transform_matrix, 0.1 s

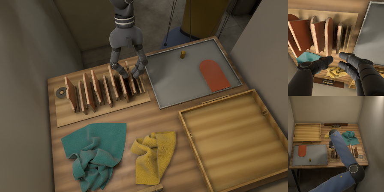R 898 8 138, 33 21 -92, -74 66 -11, 15, tips 0 -20 176, 15 18 178, -15 18 178. Base. Camera 1184 265 711, -36 -25 -90, -52 85 -3
matrix: -0.588 -0.739 0.328 0.898 -0.719 0.664 0.208 0.008 -0.371 -0.113 -0.922 0.138; gripper: 0.015; thumb: 0.000 -0.020 0.176; index: 0.015 0.018 0.178; middle: -0.015 0.018 0.178
base: 0.000 0.000 0.000

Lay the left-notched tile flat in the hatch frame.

matrix: -0.592 -0.737 0.327 0.896 -0.717 0.666 0.203 0.007 -0.368 -0.114 -0.923 0.128; middle: -0.015 0.019 0.178
